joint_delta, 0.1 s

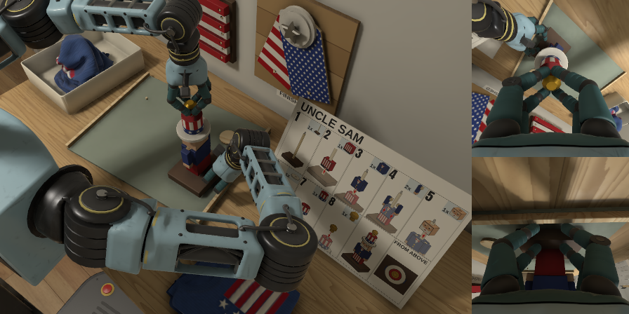R joints 66 65 -89 108 -86 55 38, 429 -190 41, 3 44 -90, -100 4 -1, 30, tips 19 -23 131, 19 23 131, -19 23 131, -19 -23 131. L joints 102 -11 -86 63 -80 97 -160, 433 -127 268, 0 0 -100, -57 82 0, 0, tips 20 9 130, 19 -8 130, -19 -7 130, -19 9 130. Torso joints 701. Base. Camera -70 -560 935, 51 32 -80, 53 -85 -1

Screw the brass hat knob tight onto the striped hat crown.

R495497498490505498493505t502497501i500501501m500501500r500500500 L499496499496499499499520t499511502i500489501m500488502r500509501
